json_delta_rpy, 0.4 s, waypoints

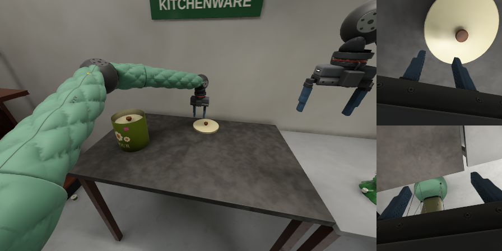R 622 -283 341, 0 0 -100, 0 -100 0, 110. L 964 140 102, -1 0 -100, 0 -100 0, 50. Base. Camera 151 19 520, 83 20 -52, 23 -97 0

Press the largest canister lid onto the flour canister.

{"right": {"position": {"x": -0.3, "y": 0.3, "z": 0.5}}, "left": {"position": {"x": 32.6, "y": -46.7, "z": -36.1}, "rotation": {"roll": -0.1, "pitch": -0.5, "yaw": 0.0}}}
